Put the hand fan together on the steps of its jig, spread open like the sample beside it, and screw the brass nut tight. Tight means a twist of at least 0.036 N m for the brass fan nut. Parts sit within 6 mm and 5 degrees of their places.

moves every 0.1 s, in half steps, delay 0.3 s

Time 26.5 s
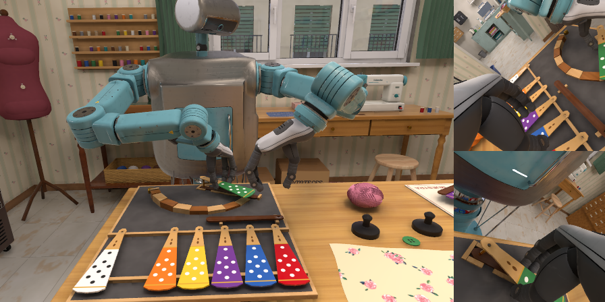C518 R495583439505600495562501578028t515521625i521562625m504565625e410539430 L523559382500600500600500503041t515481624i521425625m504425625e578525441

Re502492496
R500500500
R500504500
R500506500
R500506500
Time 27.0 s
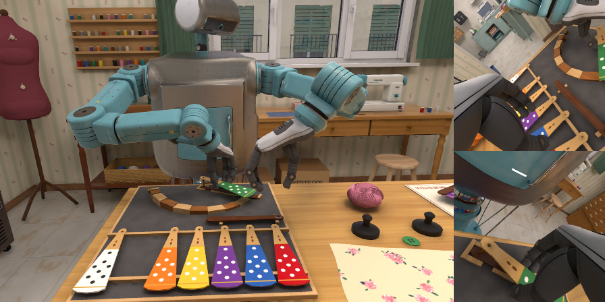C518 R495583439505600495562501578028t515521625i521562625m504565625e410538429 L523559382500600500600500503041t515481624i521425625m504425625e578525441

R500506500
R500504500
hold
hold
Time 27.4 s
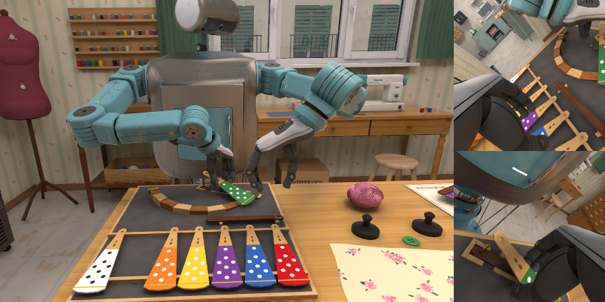C518 R495584439505600495562501578021t516525624i521559625m504563625e410539429 L523559382500600500600500503041t515481624i521425625m504425625e578525441

R498500502
R494502502
R492502504
R490504504
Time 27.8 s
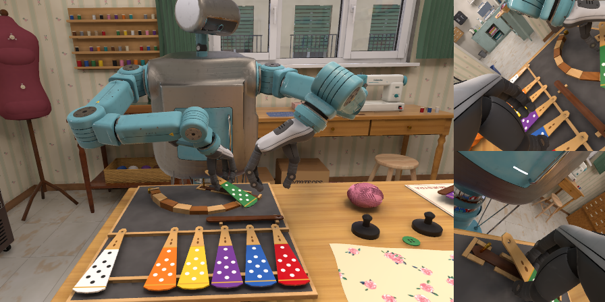C518 R495585439505600495562501578020t516526624i521559624m504563624e410539429 L523559382500600500600500503041t515481624i521425625m504425625e578525441

R490504504
R490506504
R494506502
R496506502
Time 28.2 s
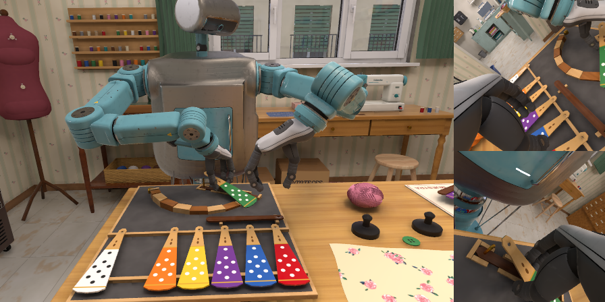C518 R493585439505600495562501578019t516527624i521559624m504563624e409539430 L523559382500600500600500503041t515481624i521425625m504425625e578525441

hold
hold
hold
R500502500
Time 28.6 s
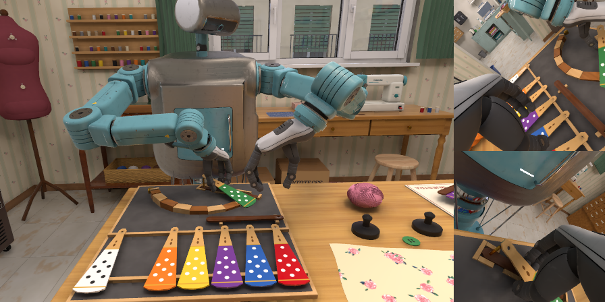C518 R492587440505600495562501578019t516527624i521559624m504563624e407540430 L523559382500600500600500503041t515481624i521425625m504425625e578525441

R500504500
R500504500
hold
hold
Rt499498501i500510501m500506501
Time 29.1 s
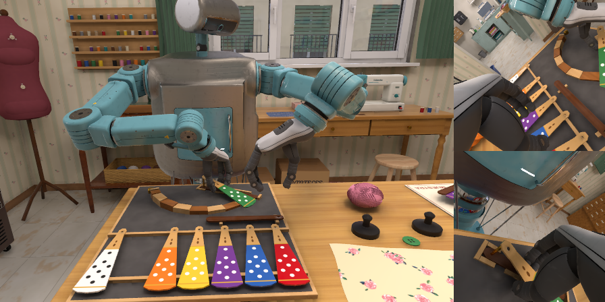C518 R492587440505600495562501578019t516527624i521559624m504563624e407540430 L523559382500600500600500503041t515481624i521425625m504425625e578525441

Rt499493501i500516501m500512501
Rt500492501i500515501m500512501
Ri500514501
Ri500514501
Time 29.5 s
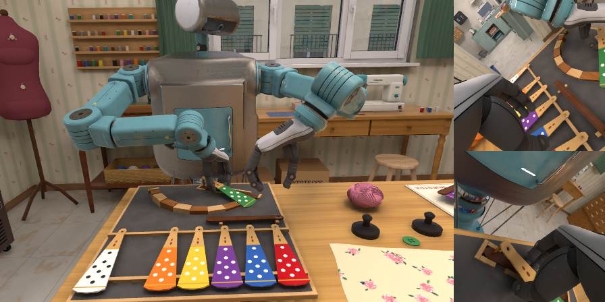C518 R492587440505600495562501578024t515525624i521562625m504566625e407540430 L523559382500600500600500503041t515481624i521425625m504425625e578525441

Ri500515501m500504500
Ri500516501
Ri500509501m500501500
Ri500497500
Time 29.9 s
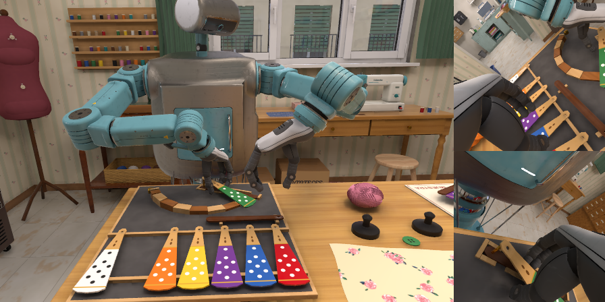C518 R491587439505600495562501578037t515519625i521568624m504574625e407540430 L523559382500600500600500503041t515481624i521425625m504425625e578525441

Ri500494500m500502501
Ri500494500
R500500500
R500498500
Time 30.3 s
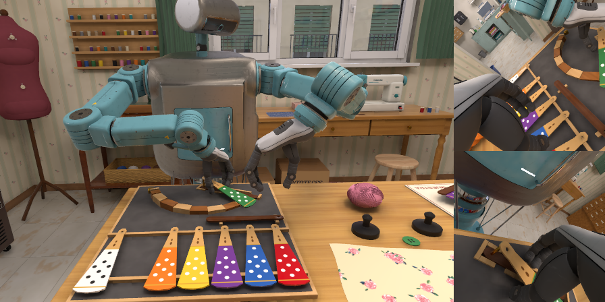C518 R492587440505600495562500578044t515518625i521580625m504575625e407540430 L523559382500600500600500503041t515481624i521425625m504425625e578525441

hold
hold
hold
R502500498502500504500m500499500
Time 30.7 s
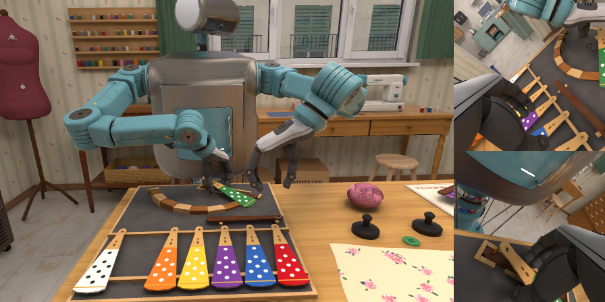C518 R492587440505600495562501578043t515518625i521576625m504577625e407540430 L523559382500600500600500503041t515481624i521425625m504425625e578525441

R504498494506500506500
R510496490510500512500
R512496486514500518500
R514498484516500520500
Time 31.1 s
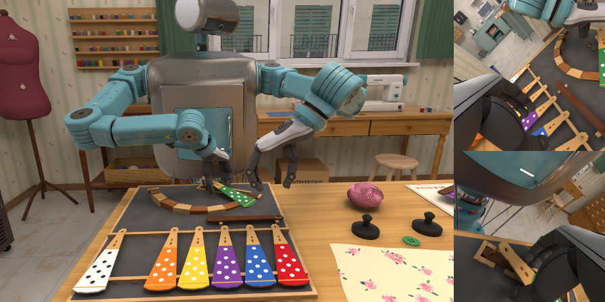C518 R492587440503600497562501578043t515518625i521576625m504576626e409540430 L523559382500600500600500503041t515481624i521425625m504425625e578525441

R514500486516500520500
R512500490512500514500
R508500494506500508500
R502500496502500504500
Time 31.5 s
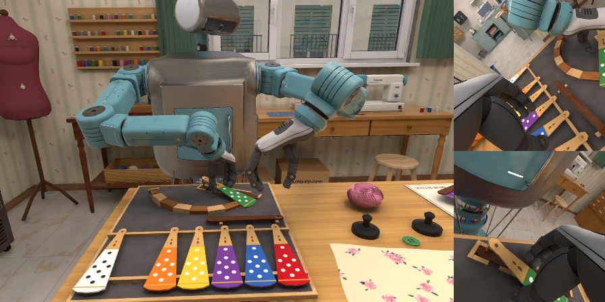C518 R494586437489599508562500579043t515518625i521576625m504576625e419538429 L523559382500600500600500503041t515481624i521425625m504425625e578525441

hold
R500500500
hold
Rt500504500i500497500m500497500
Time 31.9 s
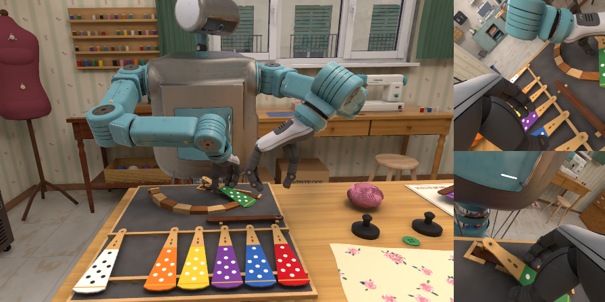C518 R495586436485598511562501579043t515518625i521576625m504576625e422538429 L523559382500600500600500503041t515481624i521425625m504425625e578525441

Rt500506500i500495500m500495500
Rt500506500i500495500m500495500
Rt500506500i500495500m500495500
Rt500506500i500495500m500495500
Rt499506500i500495500m500494500
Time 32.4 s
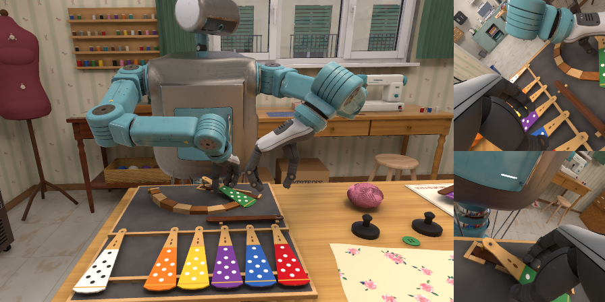C518 R495586436485598511562501579034t516523625i521572625m504572625e422537429 L523559382500600500600500503041t515481624i521425625m504425625e578525441

Rt499501499i500494500m500500499
Rt500505499i500498500m500498499
Rt501510498i500497499m500497499
Rt501513497i500496498m500496499
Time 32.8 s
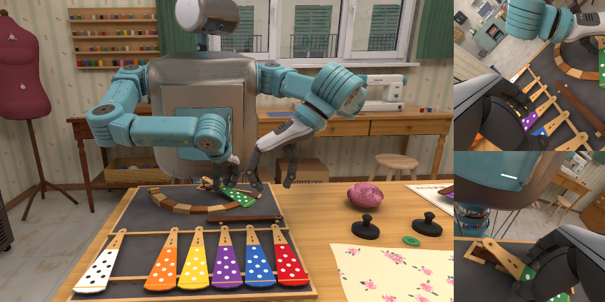C518 R495586436485598511562501579028t515525625i521567626m504569626e422537429 L523559382500600500600500503041t515481624i521425625m504425625e578525441

Ri500494498
Ri500493498m500494498
hold
Rm500498500
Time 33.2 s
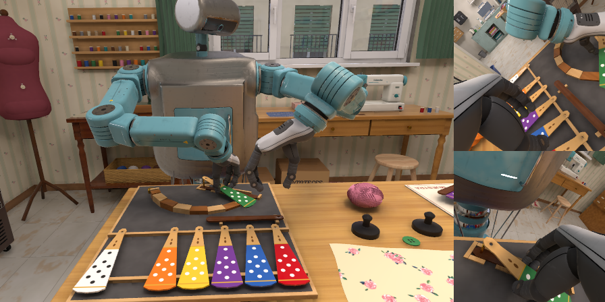C518 R495586436485598511562501579020t516531624i521565625m504568625e422537429 L523559382500600500600500503041t515481624i521425625m504425625e578525441

Rt499497502i500500501m500498501
Rt499497502m500498501
Rm500497501
Ri500500501
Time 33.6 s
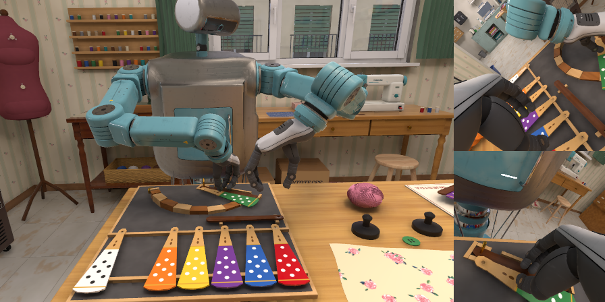C518 R495586436485598511562501579012t515534624i521561625m504562625e422537429 L523559382500600500600500503041t515481624i521425625m504425625e578525441

Rm500499500
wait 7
R500494500
R500484500
R500470500
R500460498
R500464500e500476494
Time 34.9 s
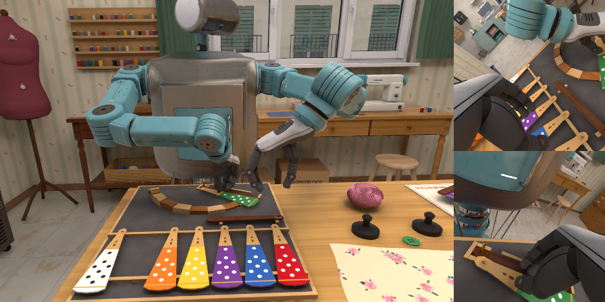C518 R495585436485598511562501579012t515534624i521561626m504561625e422537428 L523559382500600500600500503041t515481624i521425625m504425625e578525441

R500476500
R500490500
hold
R500500500
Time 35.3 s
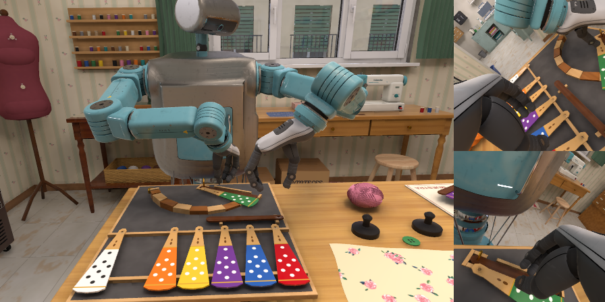C518 R495578436485598511562501579012t515534624i521561626m504561625e422533427 L523559382500600500600500503041t515481624i521425625m504425625e578525441

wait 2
Rt500495501i500506501m500497498
Rt500482503i499520503m501486485
Rt500468502i497534501m501481466
Rt500463499i495535497m501487457
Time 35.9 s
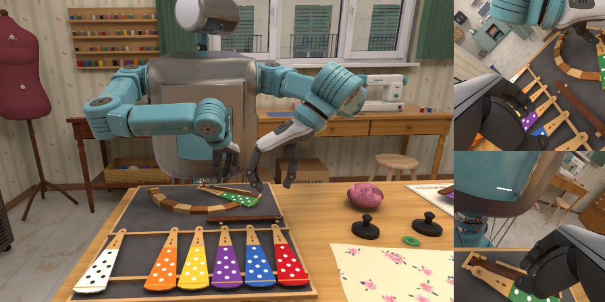C518 R495577436485598511562501579013t515533624i521562626m504560625e422533427 L523559382500600500600500503041t515481624i521425625m504425625e578525441

Rt500473497i495525495m501497466
Rt500483496
hold
hold
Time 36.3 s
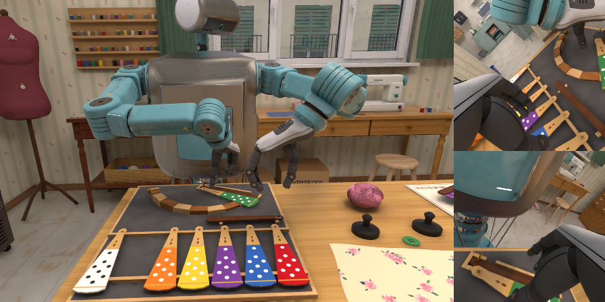C518 R495577436485598511562501579055t515500626i517598626m505542585e422533427 L523559382500600500600500503041t515481624i521425625m504425625e578525441

R502504498500500498500t500505501i500497501 L512504500
R506508494498498496500t500512501i500492502 L526508500
R510518488494494492500t500514500i500489502 L550514501
R514526484490492486500t500513495i500488500 L572520501
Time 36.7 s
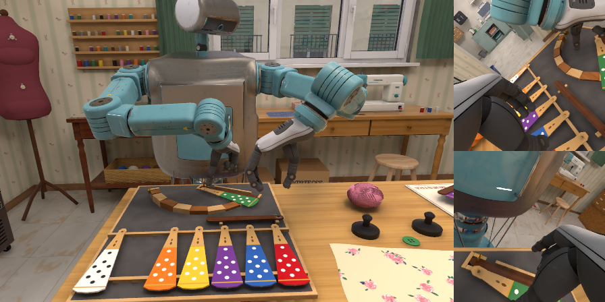C518 R495577436485598511562501579071t515489623i515606624m506543575e422533427 L523559382500600500600500503041t515481624i521425625m504425625e578525441

R516530482488490484500t500511489i500489495 L590526504
R516528482490490486500t501512484i500490490 L598528504498498500500
R512520488492492490500t500506490i501489483 L594528504
R508512492494496492500t500505493i501491487 L584524502e522498518
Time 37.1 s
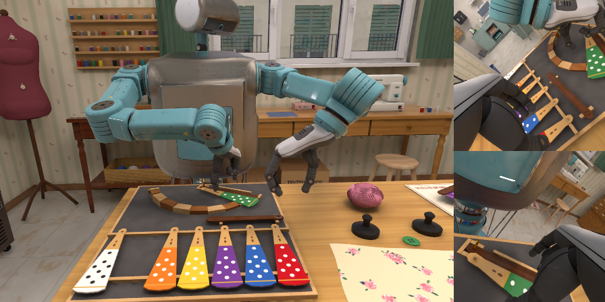C518 R498582433492600506558500581047t515506622i515592625m506543575e423535428 L535563383500600500600500503041t515481624i521425625m504425625e582526444

Ri500500502m500500499 L558516501
R500502498t500506497i499500504m500500497 L536510501
Rt500500499i500500498m500501500 L518506500
Rt499500501i500497495m501500500
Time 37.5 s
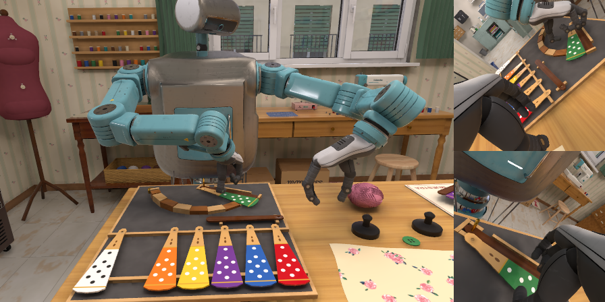C518 R501585431499600500554500584030t516516608i516578611m506543574e423537429 L555568383499600499600501504041t515481624i521425625m504425625e589527450

Rt500502500i501495495m500500498
Rt500500499i500499497m500500501
Rt500501499i499502501m500500501
Rt500498499i500502499m500500502
R500504500t500499500i500500499
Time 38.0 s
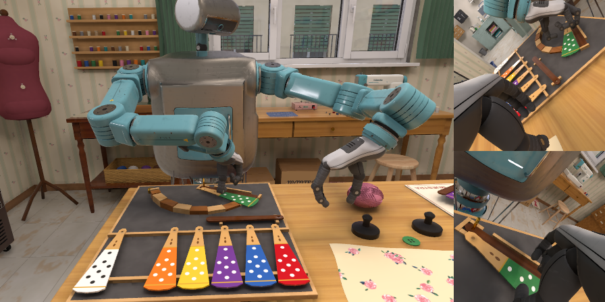C518 R501586431499600500554500584026t516518607i516576608m506544573e423537429 L557569383500600499600500504041t515481624i521425625m504425625e589528450

R500510500
R500520502
R500526502
R500526502
R500522500
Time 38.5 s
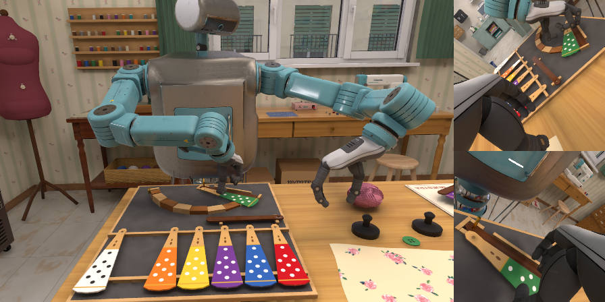C518 R501586431499600500554500584028t516517607i516577607m506544574e424538429 L557569383500600499600500504041t515481624i521425625m504425625e589528450

R500516500500498500500
hold
hold
hold
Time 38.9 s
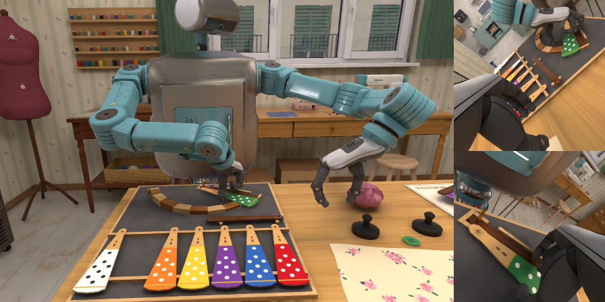C518 R501592431499600500554500584028t516517607i516577607m506544574e424541430 L557569383500600499600500504041t515481624i521425625m504425625e589528450

R500502500
hold
hold
Ri500501501
hold
hold
Rt501505500i501495501
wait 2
Rt500502500i500495500
Ri500495500
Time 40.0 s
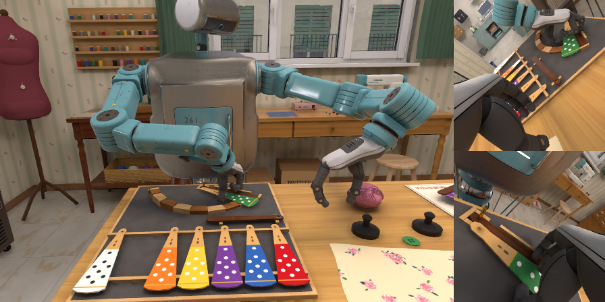C518 R501592431500600501554500584025t516519607i517574608m506544574e424541430 L557569383500600499600500504041t515481624i521425625m504425625e589528450

Rt500501500i500495500
Rt500498499i500499499
Rt500501499i501497499m500500498
Rm500500497
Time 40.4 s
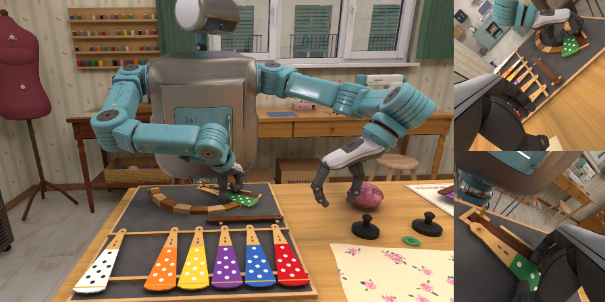C518 R501592431500600501554500584020t516522607i517570608m506544574e424541430 L557569384500600499600500504041t515481624i521425625m504425625e589528450

Rt500503499i500496499m500500497
Rt500503499i500495499m500500497
Rm500500497
Ri501495498m500500497
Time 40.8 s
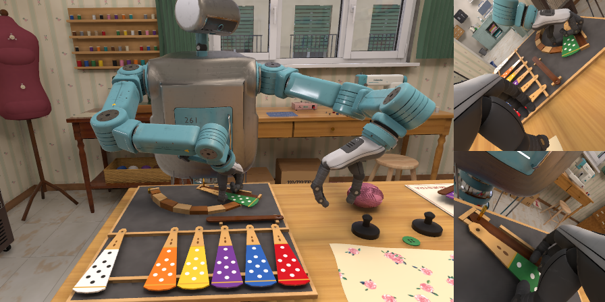C518 R501592431500600501554500584020t517522607i517569608m506544572e424541430 L557569383500600499600500504041t515481624i521425625m504425625e589528450

Ri501497499m499498500
Rm499498499
hold
Rm500498499
hold
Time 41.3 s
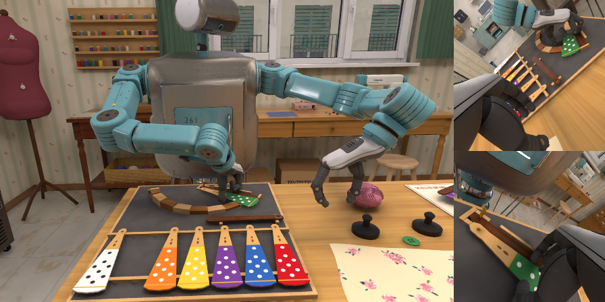C518 R501592431500600501554500584019t517522607i517570608m506543569e424541430 L557569383500600499600500504041t515481624i521425625m504425625e589528450

Ri500498499
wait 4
R500494500
R500484500
R500476500m500499500
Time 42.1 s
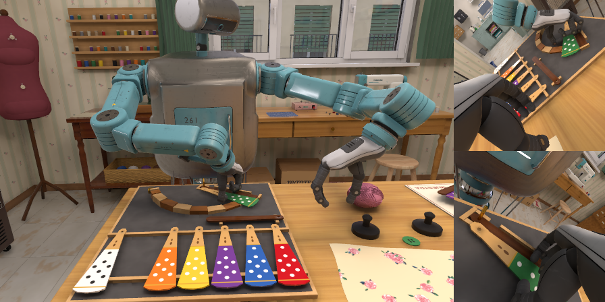C518 R501593431500600501554500584018t517523606i517570608m506540568e424541430 L557569383500600499600500504041t515481624i521425625m504425625e589528450

R500476500
R500476500m500499500e496482494
R500476500
R502484500m500499501
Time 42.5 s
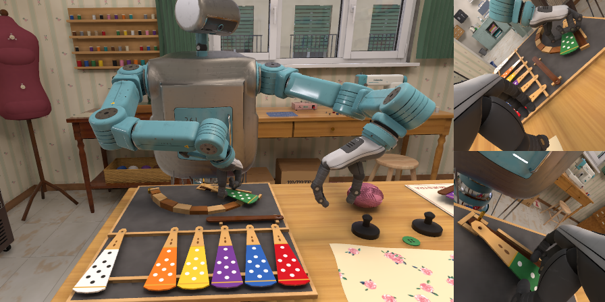C518 R501588431499600500554500584017t517523606i517571608m506540568e424539429 L557569383500600499600500504041t515481624i521425625m504425625e589528450

hold
hold
hold
R500494510500504496500
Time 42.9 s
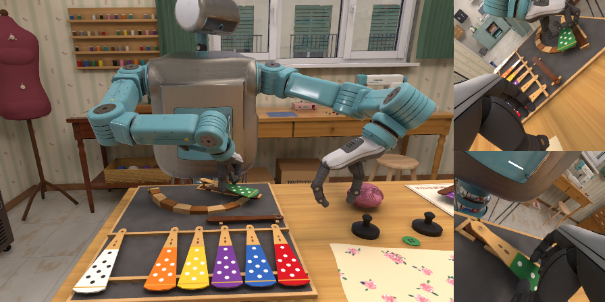C518 R501585431499600500554500584017t517523606i517571608m506539569e424537429 L557569383500600499600500504041t515481624i521425625m504425625e589528450

R500490518498508494500
R500488522498508494500
R500488522498508494500
R500492514
R500498504500502498500
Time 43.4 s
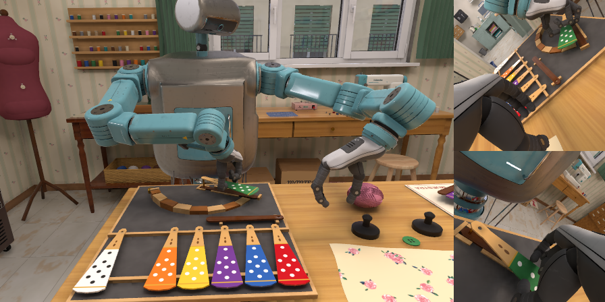C518 R501584433502600499557499582017t517523606i517571608m506538569e420537429 L557569383500600499600500504041t515481624i521425625m504425625e589528450

hold
R500500500
hold
R498502500
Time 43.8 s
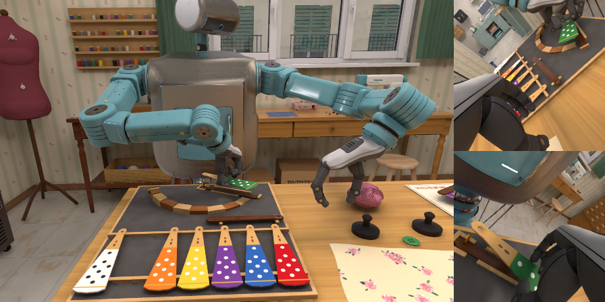C518 R501582436504600499559498581017t517523606i517571608m506538569e418538429 L557569383500600499600500504041t515481624i521425625m504425625e589528450

R494504496
R492506494
R492506494502500498500
R494504496
R496504496
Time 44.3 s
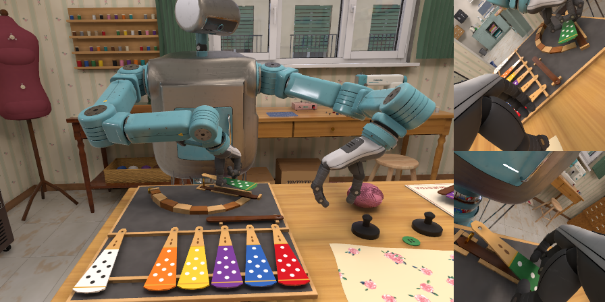C518 R500583435505600499559498581017t517523606i517571608m506538569e417538429 L557569383500600499600500504041t515481624i521425625m504425625e589528450

hold
R500504500
R500506500
R500508500
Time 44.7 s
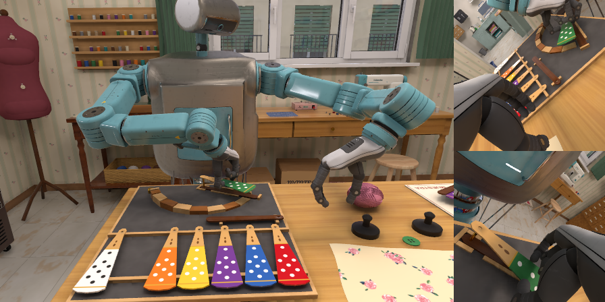C518 R499584434505600500559497581017t517523606i517571608m506538569e416539429 L557569383500600499600500504041t515481624i521425625m504425625e589528450

R500508500
R500508500
hold
hold
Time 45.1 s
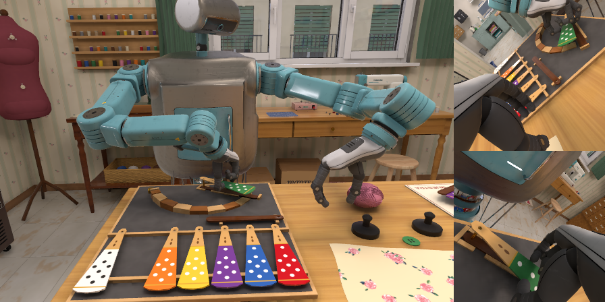C518 R499585434505600500559497581017t517523606i517571608m506538569e416539429 L557569383500600499600500504041t515481624i521425625m504425625e589528450

hold
R500510502
R500520502
R500524500
R500522498
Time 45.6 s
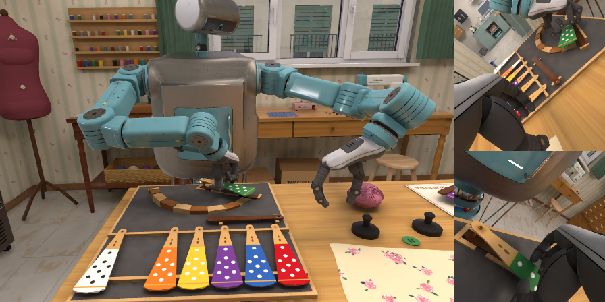C518 R499586434505600500559497581017t517523606i517571608m506538569e416540430 L557569383500600499600500504041t515481624i521425625m504425625e589528450

R500514500
hold
hold
hold
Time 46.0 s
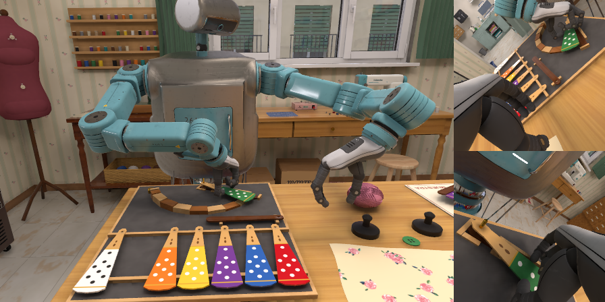C518 R499591434505600500559497581017t517523606i517571608m506538569e417543430 L557569383500600499600500504041t515481624i521425625m504425625e589528450

Rt500501500i500499500
Rt501500500i500499500
Rt500499500i500501500
Rt500498500i500502500
Rt499497500i499504500
